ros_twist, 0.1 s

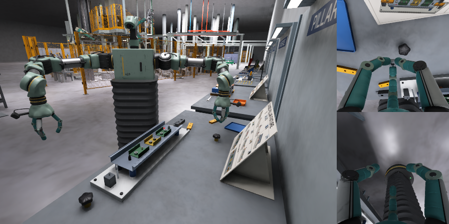R 542 -350 135, 0 0 -100, -96 -29 0, 69, tips 0 -42 147, 37 21 147, -37 21 146. L 349 553 124, 0 1 -100, 99 -13 -1, 11, tips 0 13 146, 12 -7 146, -12 -7 146. Base. Camera 1256 218 492, -94 2 -33, 2 100 1

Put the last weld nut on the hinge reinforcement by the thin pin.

right_twist: {linear: {x: 0.000, y: 0.000, z: 0.000}, angular: {x: 0.00, y: 0.00, z: 0.00}}
right_gripper: {position: 0.069}
right_thumb: {thumb_x: 0.000, thumb_y: 0.000, thumb_z: 0.000}
right_index: {index_x: 0.000, index_y: 0.000, index_z: 0.000}
right_middle: {middle_x: 0.000, middle_y: 0.000, middle_z: 0.000}
left_twist: {linear: {x: 0.130, y: -0.254, z: 0.002}, angular: {x: -0.01, y: 0.00, z: -0.19}}
left_gripper: {position: 0.000}
left_thumb: {thumb_x: 0.000, thumb_y: 0.000, thumb_z: 0.000}
left_index: {index_x: 0.000, index_y: 0.000, index_z: 0.000}
left_middle: {middle_x: 0.000, middle_y: 0.000, middle_z: 0.000}
cmd_vel: {linear: {x: 0.000, y: 0.000}, angular: {z: 0.00}}
